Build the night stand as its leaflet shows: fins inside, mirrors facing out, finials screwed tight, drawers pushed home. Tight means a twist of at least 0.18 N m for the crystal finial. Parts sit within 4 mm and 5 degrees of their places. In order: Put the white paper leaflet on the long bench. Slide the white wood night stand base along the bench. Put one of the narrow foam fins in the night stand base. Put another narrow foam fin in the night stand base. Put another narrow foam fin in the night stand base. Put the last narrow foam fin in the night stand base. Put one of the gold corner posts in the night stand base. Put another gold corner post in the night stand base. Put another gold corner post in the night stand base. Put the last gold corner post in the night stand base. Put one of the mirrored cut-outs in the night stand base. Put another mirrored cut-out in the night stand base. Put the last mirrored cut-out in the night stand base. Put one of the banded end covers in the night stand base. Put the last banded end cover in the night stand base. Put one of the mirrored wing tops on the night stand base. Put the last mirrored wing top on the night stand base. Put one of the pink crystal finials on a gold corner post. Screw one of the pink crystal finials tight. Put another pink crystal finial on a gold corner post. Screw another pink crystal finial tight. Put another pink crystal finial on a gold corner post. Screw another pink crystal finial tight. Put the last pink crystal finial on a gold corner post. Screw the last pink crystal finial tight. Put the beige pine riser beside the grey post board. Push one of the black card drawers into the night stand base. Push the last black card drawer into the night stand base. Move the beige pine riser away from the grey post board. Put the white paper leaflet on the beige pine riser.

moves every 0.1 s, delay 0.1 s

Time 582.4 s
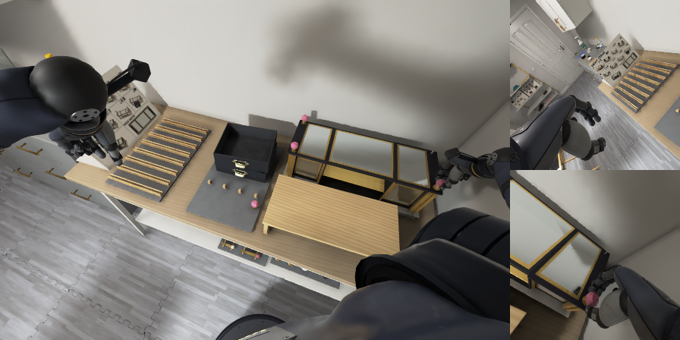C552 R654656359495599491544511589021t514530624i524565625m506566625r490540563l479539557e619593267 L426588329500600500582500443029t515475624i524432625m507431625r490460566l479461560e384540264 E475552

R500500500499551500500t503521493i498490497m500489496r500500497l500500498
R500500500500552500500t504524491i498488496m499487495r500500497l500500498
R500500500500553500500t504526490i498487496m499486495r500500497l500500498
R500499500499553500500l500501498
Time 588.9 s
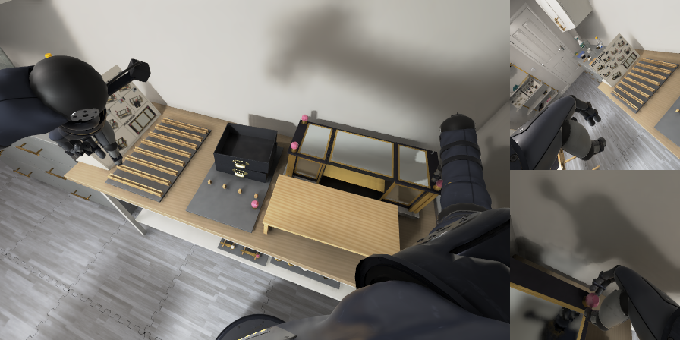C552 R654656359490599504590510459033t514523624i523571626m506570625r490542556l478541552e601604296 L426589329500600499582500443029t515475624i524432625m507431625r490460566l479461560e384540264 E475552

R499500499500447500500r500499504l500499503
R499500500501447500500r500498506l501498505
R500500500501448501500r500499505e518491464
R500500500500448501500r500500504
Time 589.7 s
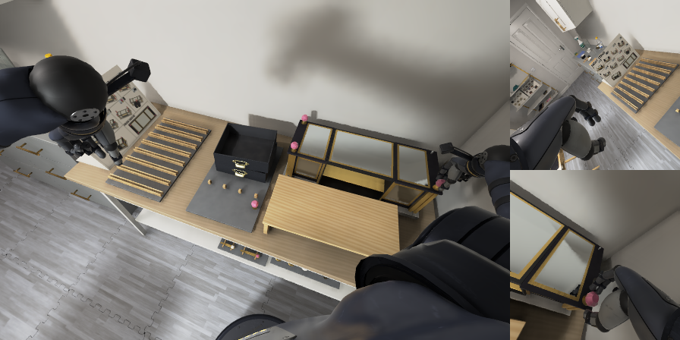C552 R654656359497599490538511592034t515522624i523571625m506571625r490540566l479539560e616598269 L426588329500600500582500443029t515475624i524432625m507431625r490460566l479461560e384540264 E475552

R500500500501478501500t501508499i500496499m500496499l500500499
R501500500501490500500t500502500i500497500m500498500l501500500
R500500499500499500500t500501500m500499500
R500500499500508500500t501513497i499492499m500493498r500500499l500500499
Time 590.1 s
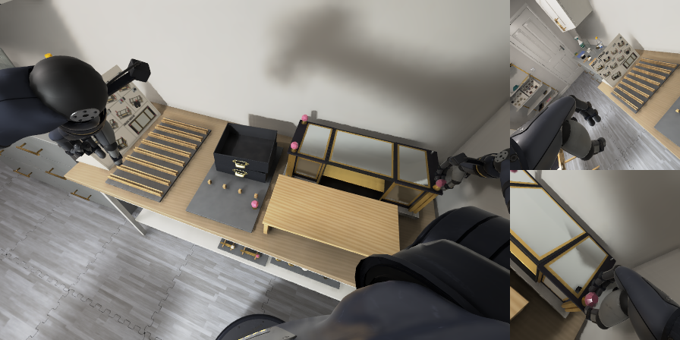C552 R654656359498599490520510598025t515527624i524566626m506567625r490540566l479539559e617597270 L426589329500600500582500443029t515475624i524432625m507431625r490460566l479461560e384540264 E475552

R500500499500517500500t502523493i499488497m500489496r500500497l500500497
R500500500500531500500i499489496e488517499
R500500500499543500500t503522493i498487496m500489496r500500497l501501497
R500500500500550500500t503522492m500488496r500500497
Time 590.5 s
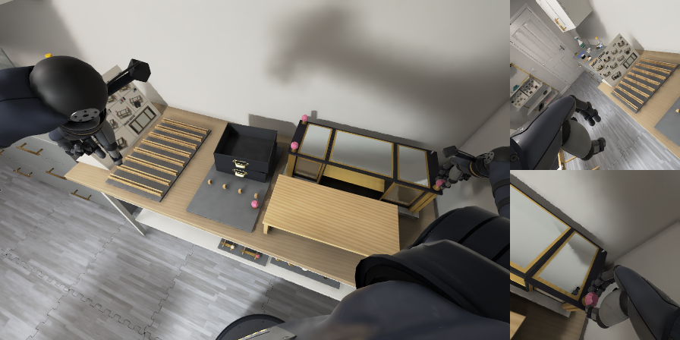C552 R654656359494599491558511581020t514530624i524564625m506565625r490540563l479539556e613603269 L426589329500600500582500443029t515475624i524432625m507431625r490460566l479461560e384540264 E475552

R500500500500552500500t504524491i498487496m499487495l501501498
R500500500500552500500t504526490i498486495r500500497l500500498
R500500500499552500500t504524491i498487496l500500498
R501500500499552500500t504523492m500489496r500501497l500500498
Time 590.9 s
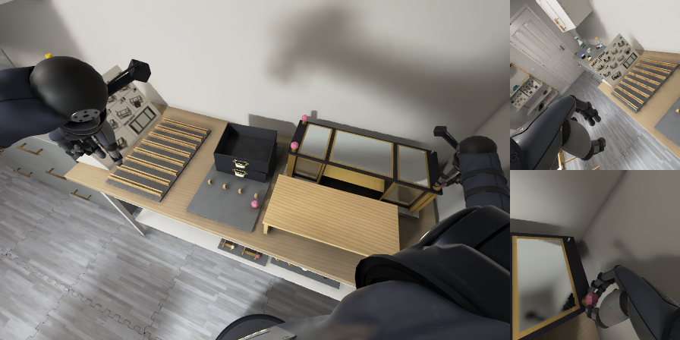C552 R654656359489599499598511518019t515530624i525564625m505564625r491540559l479540554e606608279 L426589329500600500582500443029t515475624i524432625m507431625r490460566l479461560e384540264 E475552

R501500500499552500500
R500500500499553500500t504521493i498489497m500491497r499501498l500501499
R500500500499551500500t504520493i498490497r499501499l500501499
R500499500499539500500t504519494m500492497
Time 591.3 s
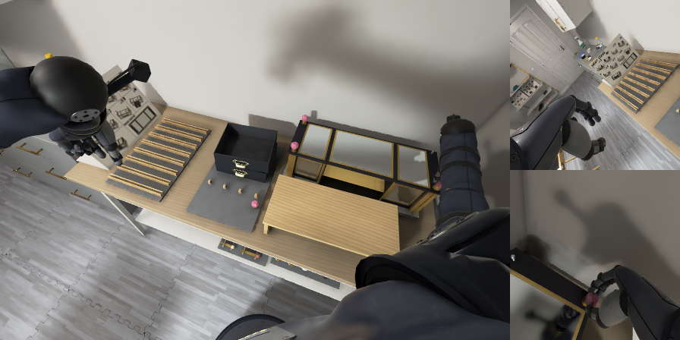C552 R654656359492599506583510445020t515530624i524564625m505564625r490541557l479541552e599605299 L426589329500600500582500443029t515475624i524432625m507431625r490460566l479461560e384540264 E475552

R501499500500525500500t504518494i498490497r500501499l500501499
R501499499500513501500r500501499
Rt504517495i498491497r500501499
Rt504518494
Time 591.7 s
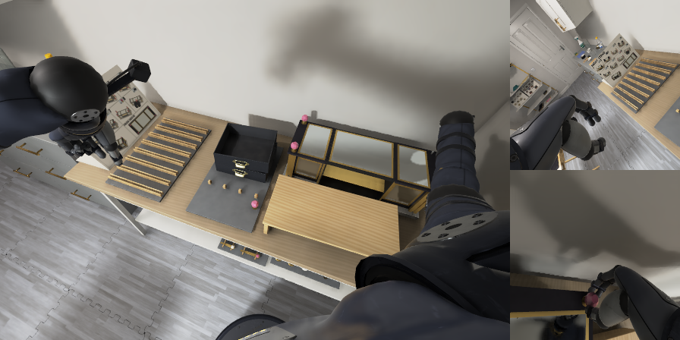C552 R654656359493599508567510427020t515529624i524564625m505564625r490542556l478542551e597600305 L426589329500600500582500443029t515475624i524432625m507431625r490460566l479461560e384540264 E475552

Rt503519494i498490497
Rt503515496i498492498m500494498
R500500500t501506499i499497499m500498499
R500500500500498500500t500499500i500501500m500501500
R500500500500492500500t500498500i500502500m500502500
R500500500500484500500t500497500i500503500m500503500
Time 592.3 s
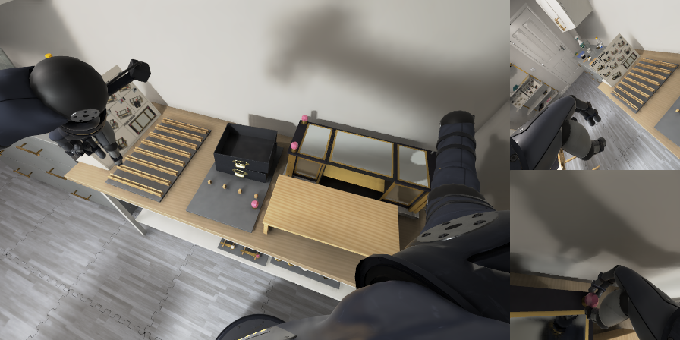C552 R654656359492599507571510430024t515527624i524566626m505565625r490543556l478542551e598601304 L426589329500600500582500443029t515475624i524432625m507431625r490460566l479461560e384540264 E475552

R500500500500470500500t500496500i500504500m500504500
R500500500500456500500t500495500i500506500m500507500r500498503l500499501e513517457
R500500499500450500500m501505500r500498506l501498505
R500500500501448500500r500499505l500499504
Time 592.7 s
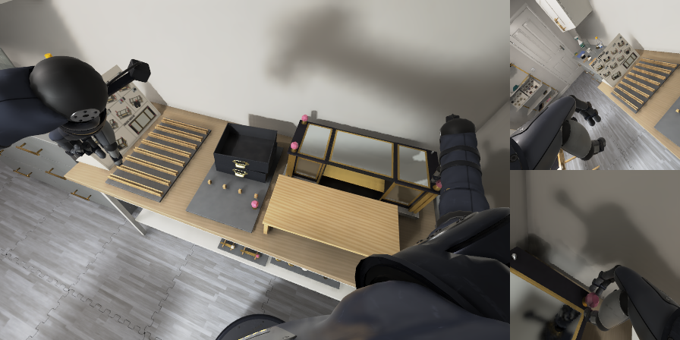C552 R654656359490599501598510480035t515522624i524572626m506572625r490541559l478540553e602608288 L426589329500600499582500443029t515475624i524432625m507431625r490460566l479461560e384540264 E475552

R500500500501448501500r500500503l500499503
R500500500500448501500r500500502l501498503
R500500501500448500500r500500502e518489469
R500500501501448500500r500500502l501499502
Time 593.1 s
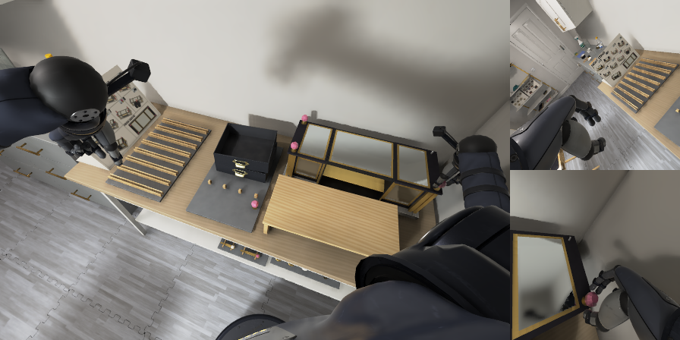C552 R654657359491599493583511554037t515521624i524573626m506573625r490541563l479538557e609606273 L426589329500600500582500443029t515475624i524432625m507431625r490460566l479461560e384540264 E475552

R500499500501450501500r500500502
R500499500501453501500t500502500i500498500m500498500r500500503l500501502
R501499500502462500500t500510500i500489500m500490500
R501500500501474500500t500505499i500497499m500498499r500500501
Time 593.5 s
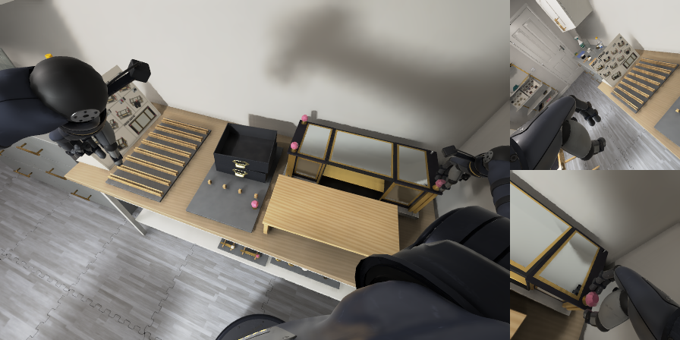C552 R654656359497599490531511595030t515524624i524569626m506569625r490540566l479539559e615600270 L426589329500600500582500443029t515475624i524432625m507431625r490460566l479461560e384540264 E475552

R500500501501486501500t500501500i500498500m500499500
Rt500503499i500496499m500498499
R500499500500505500500t501516496i499490498m500491498r500500498l500500498
R501499499500514500500t503527491i498485496m499486495r500500497
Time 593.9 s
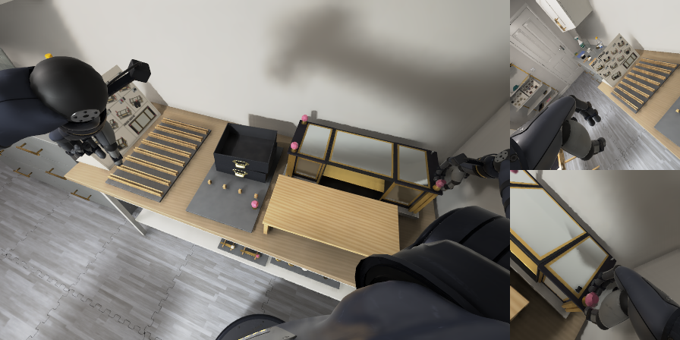C552 R654657359498599490519510598024t515527624i524566625m506566625r490540566l479539560e616599270 L426589329500600500582500443029t515475624i524432625m507431625r490460566l479461560e384540264 E475552

R500499499500527500500t504531488i497483494m499486494r500500497l501500497
R500499500500539500500r500500497
R500500500499546500500t503527490i498484495m500488495r500500497l501501497
R500499500500550500500r500500497
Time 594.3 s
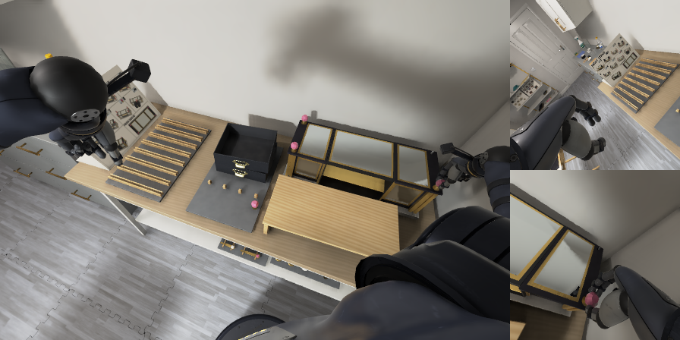C552 R654657359493599492560511579020t514530624i524565625m506564624r490540562l479539556e614602269 L426589329500600500582500443029t515475624i524432625m507431625r490460566l479461560e384540264 E475552

R500499500500552500500t504527489r500500497l500500498
R500500500500552500500t504526490i497486495r500500497l500500498
R500499500499552500500t504525491i497487496m499489496l500500498
R500499500499552500500t504524492r500501498l500501498
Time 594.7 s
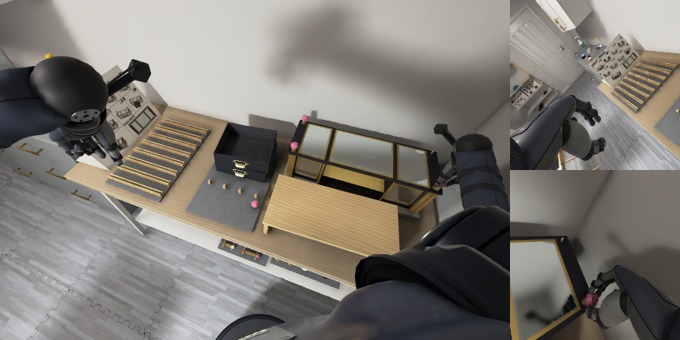C552 R654657359489599500599511507020t514529624i524564625m506564624r491540558l479540553e605608281 L426589329500600500582500443029t515475624i524432625m507431625r490460566l479461560e384540264 E475552

R501499500499552500500t504523492i498488496m499490496
R501499500499552500500t505522492l500501499
R500499499499544500500t505522493m500491497r499501499l500501499
R500499500500531500500t505521493i498489497
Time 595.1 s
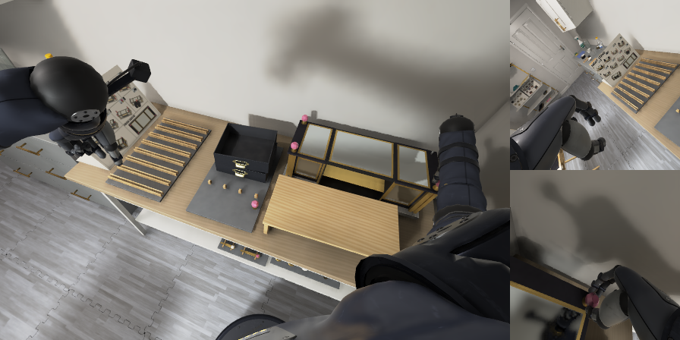C552 R654657359492599506583510445021t514529624i524564625m506564625r491541557l479541551e600605296 L426589329500600500582500443029t515475624i524432625m507431625r490460566l479461560e384540264 E475552

R500499500500517501500
R501499500500507501500r500502499
R501499500
hold
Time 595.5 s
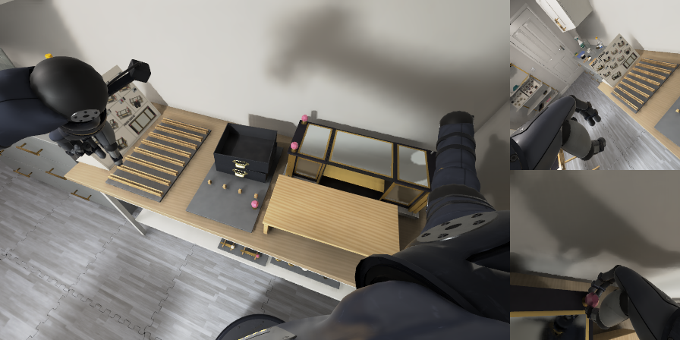C552 R654657359493599507568510428021t514529624i524564626m506564625r490543556l478542551e598600305 L426589329500600500582500443029t515475624i524432625m507431625r490460566l479461560e384540264 E475552

hold
Rt502511497i499494498m500496498
R501499500500498500500t500499500i500499500m500499500
R501499500500491500500t500499500i500502500m500501500
R500500500500482501500t500498500i500503500m500503500
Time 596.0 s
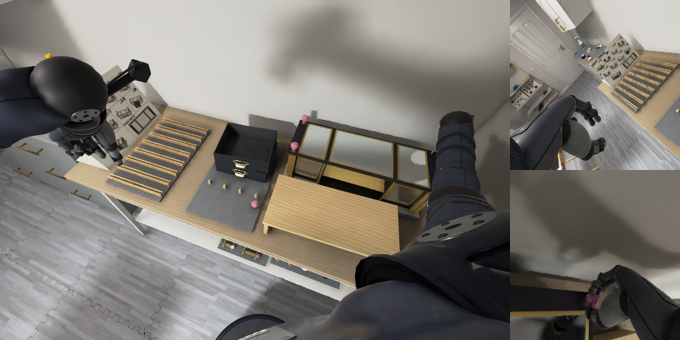C552 R654656359493600507572510431024t514526624i524565626m506565625r490543556l478541551e598601304 L426589329500600500582500443029t515475624i524432625m507431625r490460566l479461560e384540264 E475552

R500500500500468501500t500497500i500504500m500504500e511515467
R500500500501455501500t500494500i500506500m500507500r500498502l500499501
R499500499500449500500t501496500m500505500r500499503l500498505
R499500499500449500500r500498507l500499504
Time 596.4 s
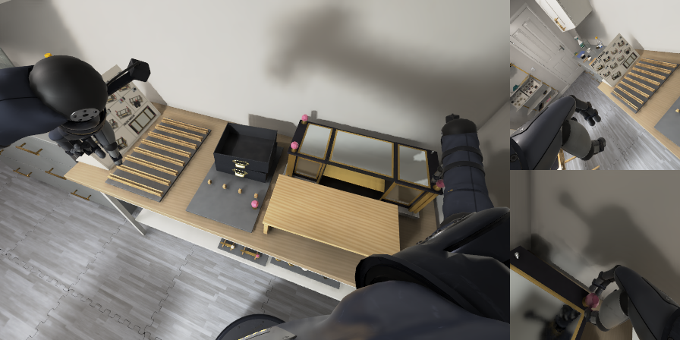C552 R654656359490599501598510483035t514522624i524572626m506572625r490542558l478540553e603607287 L426588329500600499582500443029t515475624i524432625m507431625r490460566l479461560e384540264 E475552

R500500500500449500500r500500505l500499503
R500501501501448501500r500500502l501500502e518493463
R500501500501448501500r500500502
R500500500501449501500l500500502
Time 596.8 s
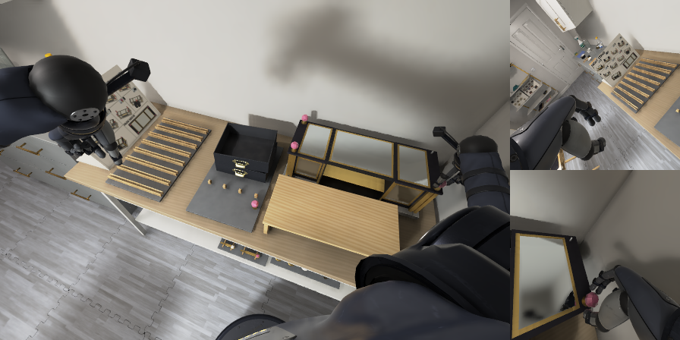C552 R654656359491599494587511548036t515521624i524572626m506573625r490542562l478540556e609606275 L426588329500600500582500443029t515475624i524432625m507431625r490460566l479461560e384540264 E475552

R500499500501450500500r500500502l500500502
R500499500501453500500t500502500i500496500m500498500r500499503l500499503
R501500500501463500500t500511500i500494500m500490500
R501499501501475501500i500494500m500489500
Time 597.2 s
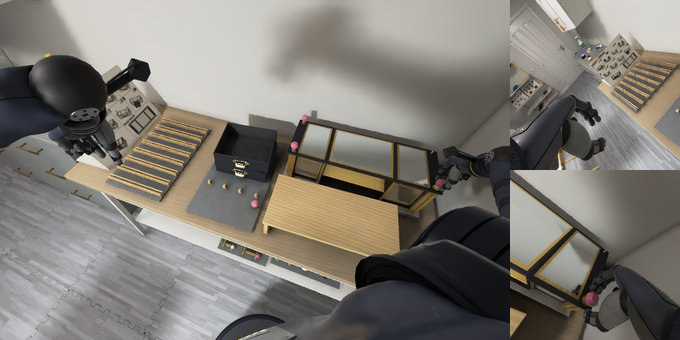C552 R654656359497599490534511593033t515523624i524570626m506571625r490541566l478539559e615600269 L426588329500600500582500443029t515475624i524432625m507431625r490460566l479461560e384540264 E475552

R500500500500488501500t500504500i500494500m500495500
Rt500502499i500497499
R500500500500506500500t501514496i499493498m500494497r500500498l501501498
R500500499500515500500t502524491i498489496m500490495r500500497
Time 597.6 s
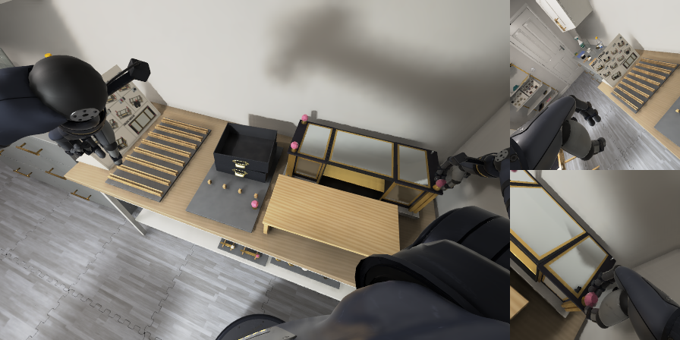C552 R654656359498599489520511597023t515528624i524566626m506565626r490540566l478539560e616598270 L426588329500600500582500443029t515475624i524432625m507431625r490460566l479461560e384540264 E475552

R500500499500528500500t501519494i498491498m500492497r500500497l501501497e488516497
R500500500500541500500i498490497m499491497r500500497
R500499500500550500500r500500497l500500498
R500500500500554500500t503520493i499489497m500490496r500500497l500500498
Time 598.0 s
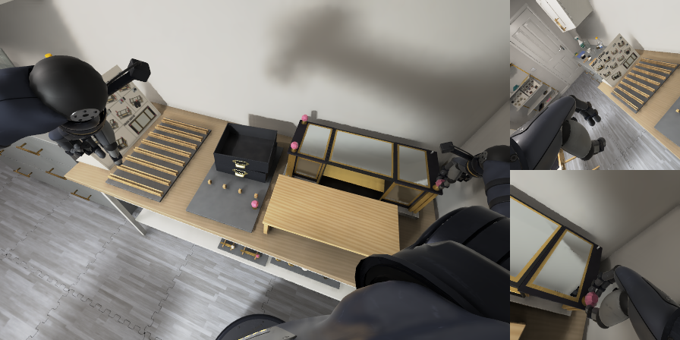C552 R654656359492599492570511571020t514530624i524565625m506564625r490540562l479540556e611605271 L426588329500600500582500443029t515475624i524432625m507431625r490460566l479461560e384540264 E475552

R500500500500555500500t503522493i498488497m500489496r500500497l500500498
R500499500499555500500t503524491i498488496m500489495r500500497l500501498
R500499500499556500500l500501498
R501499500499556500500t503522492m500490496r500501498l500501498
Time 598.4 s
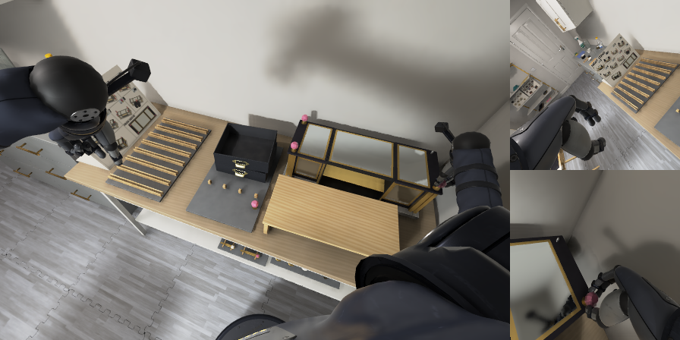C552 R654656359489599501599511498020t514530624i524565625m506564625r490540559l479541553e603609284 L426588329500600500582500443029t515475624i524432625m507431625r490460566l479461560e384540264 E475552

R501499500499555500500i498489497l500501498
R501499500499555500500
R500499500499546500500i498490497r499501499
R500499500499531500500
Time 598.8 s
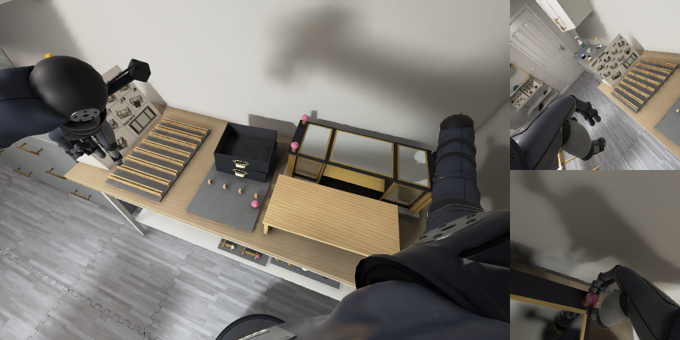C552 R654657359493599508570511429020t514530624i524565625m506564625r490541557l478542551e597602305 L426589329500600500582500443029t515475624i524432625m507431625r490460566l479461560e384540264 E475552

R501499500500516500500
R501499500500506500500t505521493r500501499
hold
Ri499490497r500501499
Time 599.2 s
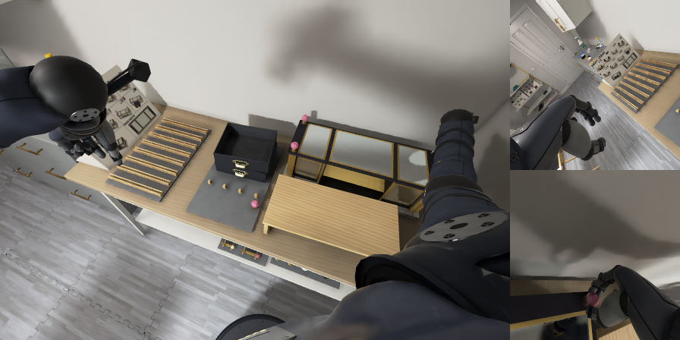C552 R654656359494600508559510420020t514530624i523565625m506564625r490542556l478542551e596598309 L426589329500600500582500443029t515475624i524432625m507431625r490460566l479461560e384540264 E475552

Rt504520493m500491496
Rt502510498i499495499m500496499
R501499500500499501500t500499500i499500500m499500500
R501499500500494501500t500498500i499502500m500502500
R501499501500487500500t500498500i500503500m500503500
R501500501501473500500t500497500i500504500m501504500
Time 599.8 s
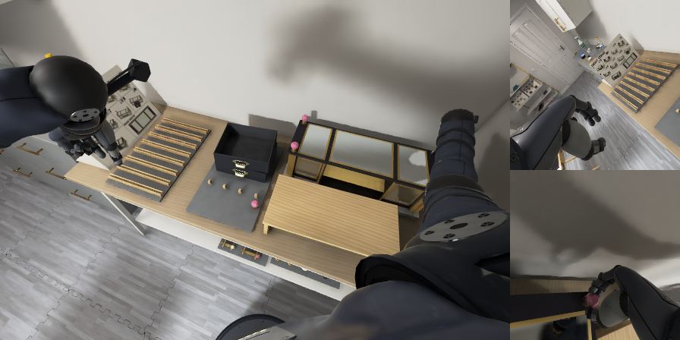C552 R654656359493599508561510422024t514527624i523566626m505565625r490543556l478542551e597598308 L426589329500600500582500443029t515475624i524432625m507431625r490460566l479461560e384540264 E475552

R500500500501457501500t500494500i500505500m500506500r500499502l500499502
R499500499500448500500t501495500m500505500r500499504l500499503
R500500499500445500500m500503500l501497504e517514449
R500500499500445500500r500499506l501499505
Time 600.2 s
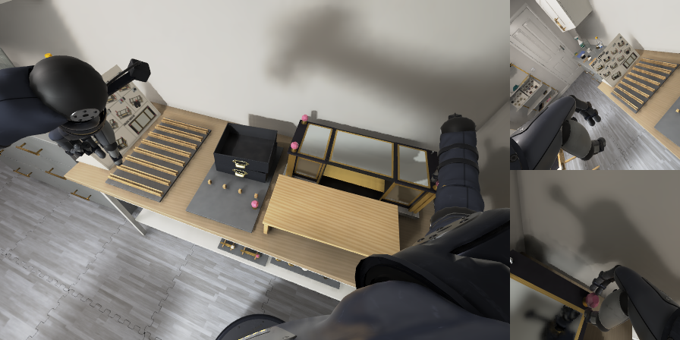C552 R654656359490599502597510476035t514522624i523572626m506572625r490542559l478541553e601609288 L426589329500600499582500443029t515475624i524432625m507431625r490460566l479461560e384540264 E475552

R500500500500445500500
R500500500501445501500r500499505l500500503
R500500500501445501500r500500502
R500500500501447500500r500500502l500500502
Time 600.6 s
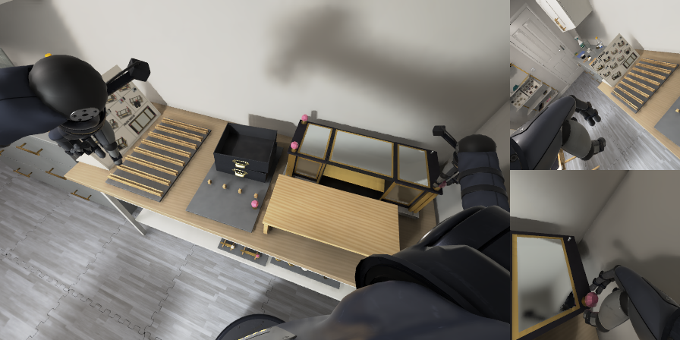C552 R654656359491599493583511555036t515521624i523572626m506573625r490540565l479539558e609607272 L426588329500600500582500443029t515475624i524432625m507431625r490460566l479461560e384540264 E475552

R500500500501451500500
R501499501501457501500t500506500i500494500m500493500
R501499501501469501500t500511500m500489500
R501500501501481500500i500494500m500495500
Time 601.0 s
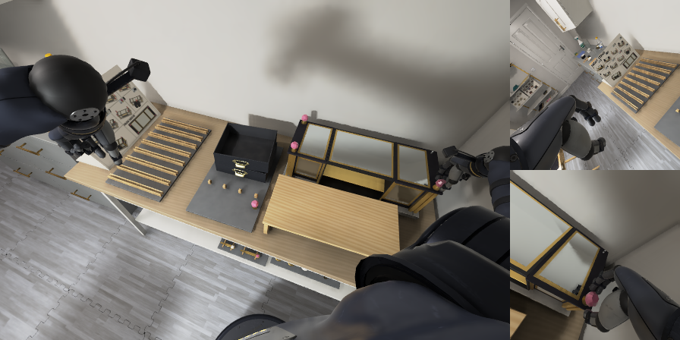C552 R654656359497599490530511595030t515525624i523569626m506569626r490541566l478539560e614600271 L426588329500600500582500443029t515475624i524432625m507431625r490460566l479461560e384540264 E475552

Rt500501500i500494500m500498500
R500500499500502501500t501508498i500495499m500495498r500500499l501500499
R500500499500511501500t502520494i499490497m500490496r500500497l501500497
R500501499500521500500t502523492i498489496m500489495
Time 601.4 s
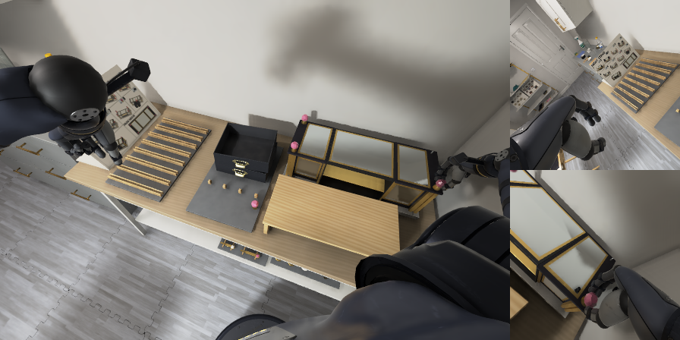C552 R655656359498599490520510597023t515528625i524566626m506565626r490541566l479539560e615600271 L426588329500600500582500443029t515475624i524432625m507431625r490460566l479461560e384540264 E475552

R499500499500534500500t502519494m499490496r500500497l501500497
R499500499500543500500t502519494m499490497r500500497
R500500500499549500500t502519494i499489497r500500497l500500498
R500500500499553500500t503522493i499488497m500488496r500500497l500500498
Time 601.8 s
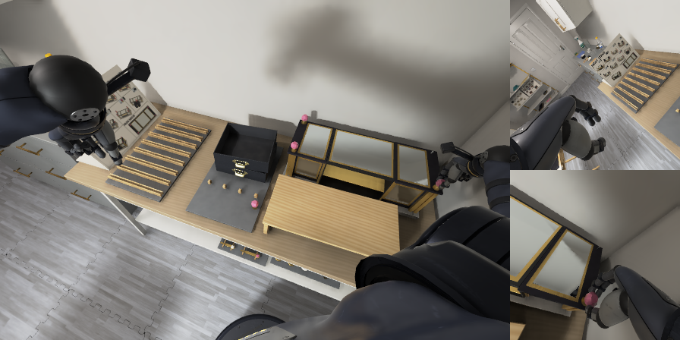C552 R654656359493599493568510573021t515529624i523565625m506564625r490540562l479539556e610606271 L426588329500600500582500443029t515475624i524432625m507431625r490460566l479461560e384540264 E475552

R500500500500555500500t503523492i498487496m500488495r500500497l500500498
R500500500500555500500t503522492i498488496l500501498e484504537
R500500501499555500500t503521493i498489497m499489496r500501497l500501498
R500500501499555500500
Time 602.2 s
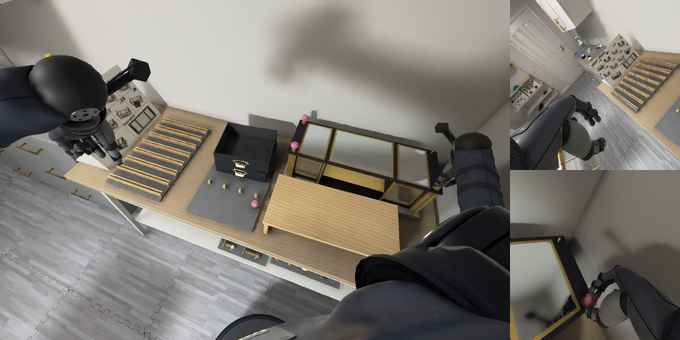C552 R654656359489599501599511501020t514529624i524564625m506563625r490540559l479540553e603609286 L426588329500600500582500443029t515475624i524432625m507431625r490460566l479461560e384540264 E475552

R500500501499555500500t503520494i499490497m500491497l500501499
R500500501499552500500r499501499l500501499
R500499501499539500500t504519494i499491497
R500499501500524501500r500502499
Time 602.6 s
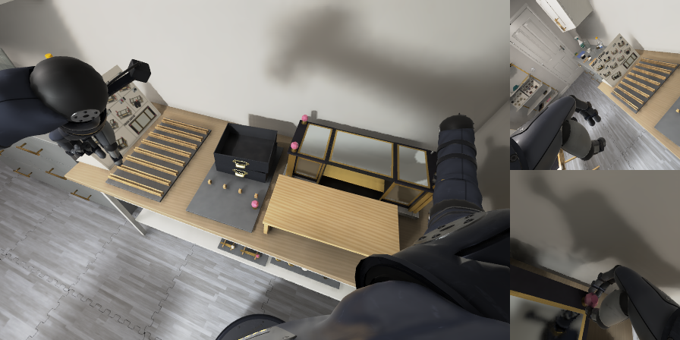C552 R654656359493599507572510432021t514529624i524564626m506564626r490542556l478541551e597601305 L426589329500600500582500443029t515475624i524432625m507431625r490460566l479461560e384540264 E475552

R501500501500512501500
Rt504518495
Rm499491497
hold
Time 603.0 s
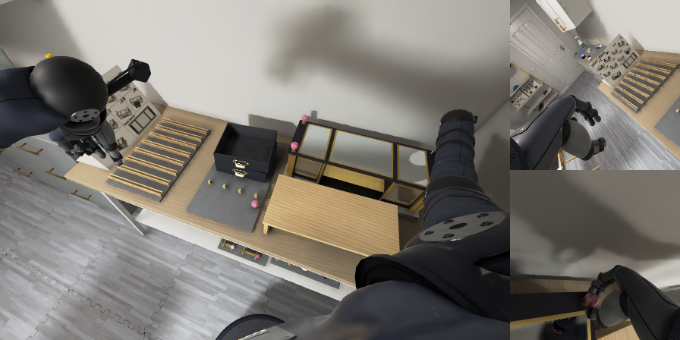C552 R654656359494600508561510421021t514529624i524564625m506564626r490543556l478541551e597598309 L426589329500600500582500443029t515475624i524432625m507431625r490460566l479461560e384540264 E475552

R501500501t503514496i499494498m500493497
Rt501505499i500498499m500498499
R501500501501498500500t500499500i500501500m501501500
R501500501501491500500t500498500i500502500m500502500
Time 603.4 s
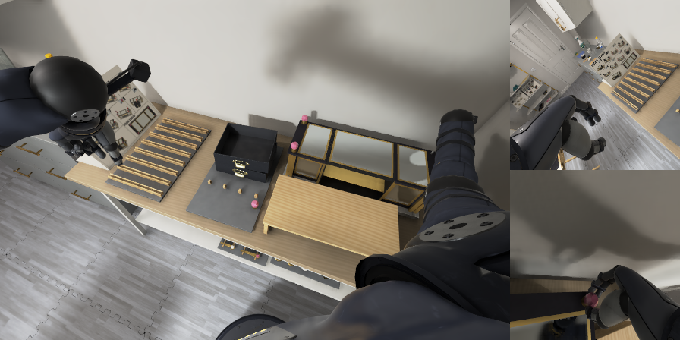C552 R654656359494600508561510421022t514528624i524565625m506564626r490543556l478541551e597599308 L426589329500600500582500443029t515475624i524432625m507431625r490460566l479461560e384540264 E475552

R501500501500482500500t500497500i500503500m500503500
R501501501500467501500t500496500i500504500m500504500
R500501500500453501500t501495500i500505500m500507500r500498504l500500503e513522454
R499500499500446500500m500506499l500499503
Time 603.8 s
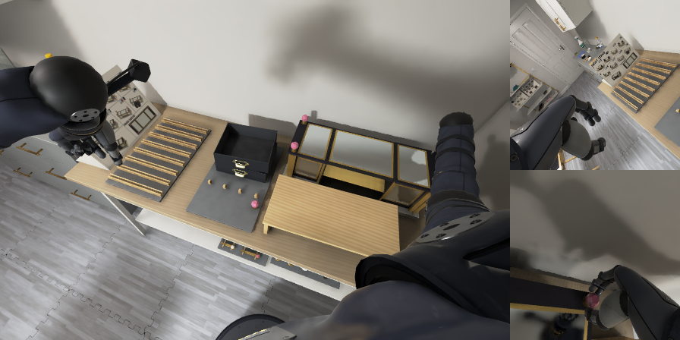C552 R654657359491599505585511448030t514524624i524569625m506569626r490543556l478541551e600606295 L426589329500600499582500443029t515475624i524432625m507431625r490460566l479461560e384540263 E475552

R499499499500445500500m500503500r500498506l501498506
R500499500501446501500
R500500500501446501500m500499500r500500504l500500503
R500500501501446500500r500500502l500500502e519489466
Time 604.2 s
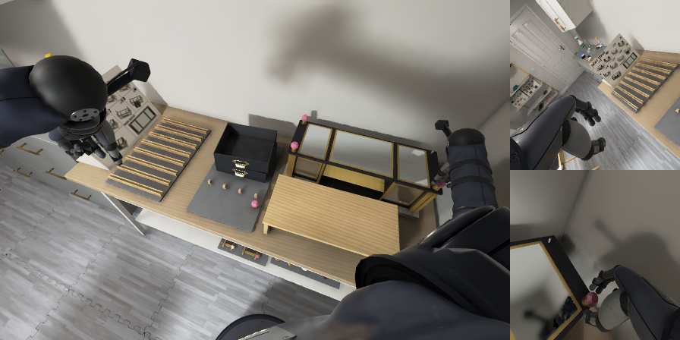C552 R654656359489599497596511526037t515521624i524572625m506573626r490540563l479539557e606608277 L426588329500600500582500443029t515475624i524432625m507431625r490460566l479461560e384540264 E475552

R500500500501446500500r500500502
R501499500501448500500r500500502
R501499500501452501500t500502500i500498500m500498500l500500501
R501499501501462501500t500510500i500490500m500490500
